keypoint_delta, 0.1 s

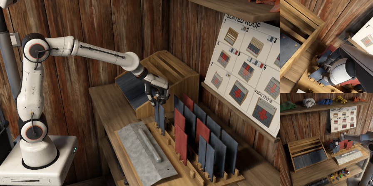R 54 760 1356, 0 100 1, 95 0 32, 4, tips 21 53 177, 34 77 178, 9 78 178, -14 57 94, -30 55 84. Base. Camera 928, -2 46 89, 100 4 0

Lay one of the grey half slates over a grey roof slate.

R500501500504499501496499498t503524490i497490495m499490494r500500496l501501496 B500500500
